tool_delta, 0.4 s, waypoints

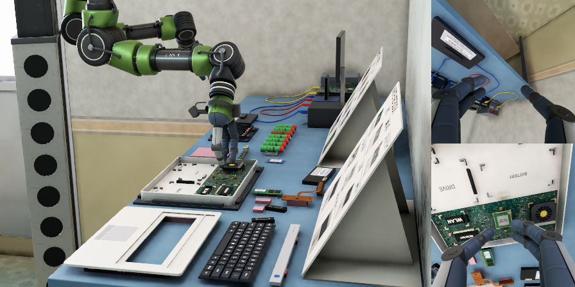R 10 438 1515, 5 100 -1, 34 0 94, 29, tips 0 -23 146, 12 22 147, -12 22 147. L -38 365 2298, 48 84 25, -52 4 85, 59, tips 0 39 146, 12 -37 147, -12 -37 147. Base. Camera 503, -1 26 97, 100 3 0

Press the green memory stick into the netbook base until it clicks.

R473488476494458578499t500500500i500501500m500500500 L501501500500500500501t500501500i500500500m500500500 B500500500
